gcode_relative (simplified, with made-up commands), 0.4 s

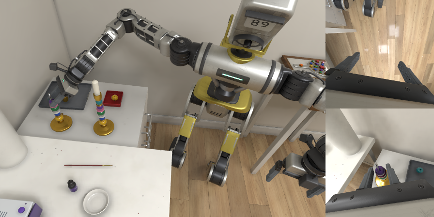R 366 -657 154, 61 -46 -64, -60 -80 0, 35. L 373 265 218, 0 0 -100, 0 100 0, 110. Base. Camera 789 -37 819, -65 -21 -73, -38 92 8

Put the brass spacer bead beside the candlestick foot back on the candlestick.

T1 G91 G1 X-16.7 Y11.1 Z3.0 A0.6 B0.5 C-1.0 S35.4
